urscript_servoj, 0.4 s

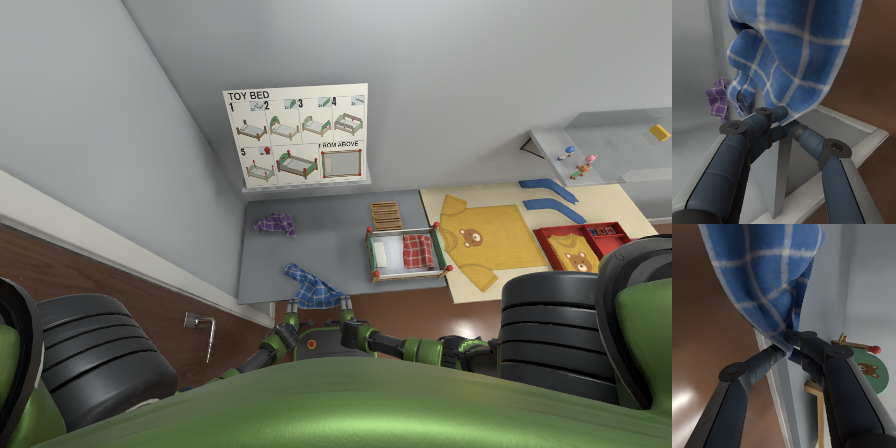R joints -67 -17 68 -18 -45 79, 289 -50 21, 82 4 -58, 58 -3 82, 0, tips 0 -3 146, 12 8 147, -12 9 148. L joints -42 -25 71 -17 -36 56, 290 160 10, 82 0 -58, -58 0 -82, 0, tips 0 5 146, 12 -4 148, -12 -2 146. Torso joints 837. Base. Camera 96 -3 1064, 47 -3 -88, -6 -100 0
servoj([-1.1773, -0.2918, 1.1939, -0.3135, -0.7788, 1.3824]) # right
rq_move(255) # right
set_thumb([0.000, -0.003, 0.146]) # right
set_index([0.012, 0.008, 0.147]) # right
set_middle([-0.012, 0.009, 0.148]) # right
servoj([-0.7386, -0.4405, 1.2335, -0.3000, -0.6206, 0.9736]) # left
rq_move(255) # left
set_thumb([0.000, 0.005, 0.146]) # left
set_index([0.012, -0.004, 0.148]) # left
set_middle([-0.012, -0.002, 0.146]) # left
set_torso([0.837])
set_base([0.000, 0.000, 0.0000])

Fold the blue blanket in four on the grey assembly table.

servoj([-1.0698, -0.4066, 1.5079, -0.2221, -0.9551, 1.1811]) # right
set_thumb([0.000, 0.014, 0.136]) # right
set_index([0.012, -0.006, 0.141]) # right
set_middle([-0.012, -0.007, 0.141]) # right
servoj([-0.5356, -0.5735, 1.5674, -0.1451, -0.7935, 0.5639]) # left
set_thumb([0.000, -0.012, 0.136]) # left
set_index([0.012, 0.011, 0.140]) # left
set_middle([-0.012, 0.011, 0.140]) # left
set_base([0.000, 0.000, 0.0001])
